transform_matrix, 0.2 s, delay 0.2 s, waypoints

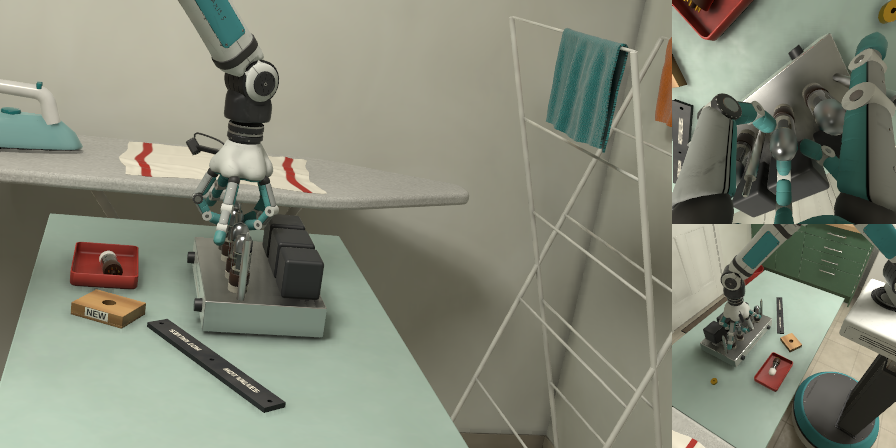R 550 311 117, 0 0 -100, 100 8 0, 39, tips 0 -28 132, 107 -35 134, 16 22 132, -16 22 132, -106 -35 135. Camera 481 -1260 603, 15 95 -28, 98 -11 14
matrix: -0.076 0.997 0.002 0.550 0.997 0.076 0.004 0.311 0.004 0.002 -1.000 0.117; gripper: 0.039; thumb: 0.000 -0.028 0.132; index: 0.107 -0.035 0.134; middle: 0.016 0.022 0.132; ring: -0.016 0.022 0.132; little: -0.106 -0.035 0.135

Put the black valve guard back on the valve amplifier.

matrix: -0.080 0.997 0.000 0.549 0.997 0.080 0.001 0.311 0.001 0.000 -1.000 0.123; gripper: 0.046; thumb: 0.000 -0.033 0.133; index: 0.111 -0.036 0.131; middle: 0.019 0.026 0.133; ring: -0.019 0.026 0.133; little: -0.110 -0.036 0.131
